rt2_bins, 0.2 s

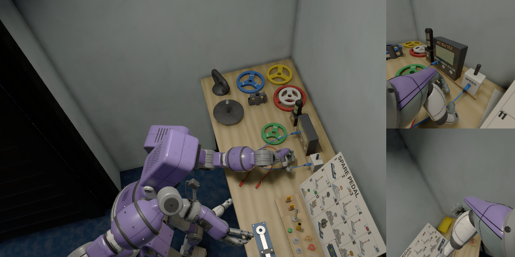R 383 -129 1465, 58 53 -62, 63 -77 -7, 96, tips 15 -12 123, 21 106 124, 4 106 125, -13 107 122. L 533 369 918, 57 -15 -80, -10 -99 11, 14, tips 17 -27 107, 17 -67 107, 6 -43 74, -10 -40 66. Base. Camera 484 -520 2575, -23 51 -83, 96 24 -13

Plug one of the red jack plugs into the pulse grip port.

0 128 128 128 128 128 128 0 128 128 128 128 128 128 128 128 128 128 128 128 120 124 127 128 124 100 218 128 128 128 128 128 128 128 128 128 128 128 128 128 128 128
